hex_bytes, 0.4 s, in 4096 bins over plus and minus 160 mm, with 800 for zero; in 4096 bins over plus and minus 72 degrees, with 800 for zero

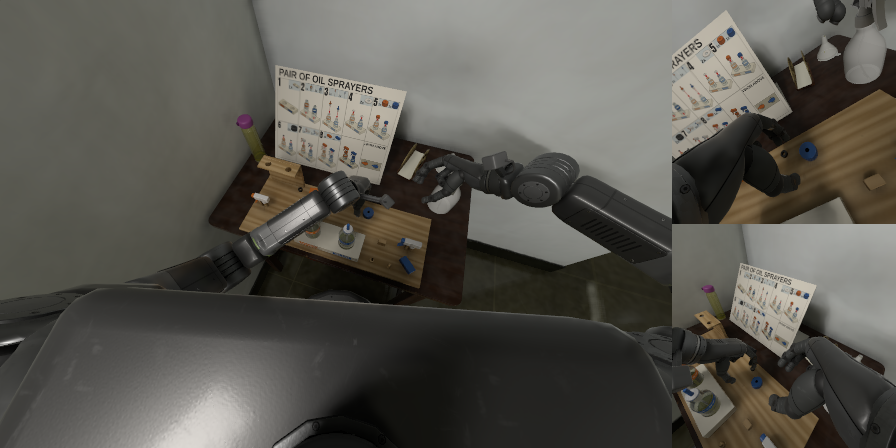R 215 458 321, -56 83 -6, -8 2 100, 44, tips 15 17 124, 24 76 125, 6 77 125, -10 40 66, -21 39 60. L 76 589 355, 12 99 -4, -32 0 -95, 52, tips 15 -13 124, 23 -80 126, 7 -80 125, -10 -40 67, -21 -39 60. Base. Head 4 64. Camera 1427, 0 90 44, 100 0 0

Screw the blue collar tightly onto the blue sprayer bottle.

6BD8206BC8008767D18918008008008008008008008008008008008008008008009037549187FB76380175A800800800800800800800800800800800800800800800800800800800800
